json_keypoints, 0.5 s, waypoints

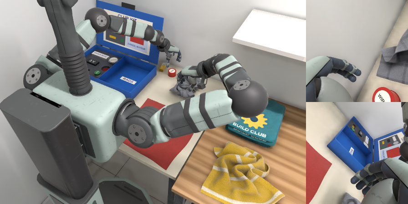R 411 -194 164, 3 13 -99, 20 97 14, 36, tips 12 15 104, 18 64 105, 3 64 105, -10 64 102. L 637 -29 79, 1 -1 -100, -94 35 -1, 61, tips 13 -2 105, 20 -77 106, 5 -76 105, -8 -34 55. Base. Camera -334 -482 853, 61 36 -70, 50 -87 -1
{"right": {"points": [407.5, -210.1, 282.4, 405.5, -221.3, 159.6, 416.8, -166.8, 167.4], "thumb": [12.2, 15.1, 104.2], "index": [17.6, 63.6, 105.3], "middle": [3.4, 64.2, 104.8], "ring": [-10.4, 64.0, 102.3]}, "left": {"points": [636.0, -27.2, 199.3, 599.2, -14.6, 78.7, 675.4, -42.9, 79.9], "thumb": [13.0, -2.5, 104.8], "index": [19.8, -76.6, 105.6], "middle": [5.1, -76.0, 105.4], "ring": [-8.4, -33.8, 55.4]}, "base": [0.0, 0.0, 0.000]}

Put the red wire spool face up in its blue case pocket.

{"right": {"points": [408.0, -210.0, 282.2, 405.9, -221.1, 159.5, 417.1, -166.9, 167.1], "thumb": [12.0, 14.9, 104.3], "index": [17.6, 63.2, 105.3], "middle": [3.4, 64.3, 105.1], "ring": [-10.4, 63.8, 102.3]}, "left": {"points": [635.7, -24.3, 143.0, 600.5, -12.6, 22.6, 672.7, -38.7, 23.4], "thumb": [13.1, -4.2, 104.8], "index": [19.7, -74.4, 105.6], "middle": [5.1, -75.1, 105.5], "ring": [-8.4, -33.8, 56.2]}, "base": [-0.1, 0.0, 0.000]}
